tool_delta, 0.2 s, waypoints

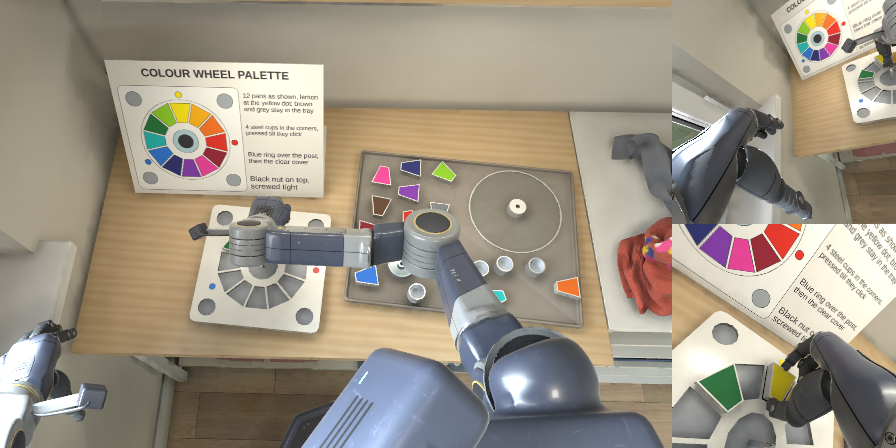R -148 1047 462, 1 100 0, 10 0 99, 25, tips 15 19 124, 15 74 125, 6 45 63, -10 42 56, -22 42 50. L -378 795 130, 0 100 0, 33 0 -94, 96, tips 15 12 123, 21 -106 124, 4 -106 125, -13 -107 122, -28 -104 102. Base. Camera 1847, 0 91 41, 100 0 0

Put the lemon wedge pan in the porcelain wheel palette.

R499500504500500500485t501515497i502485497m500499501r500500500l500500500 L500500500500500500500 B500500500
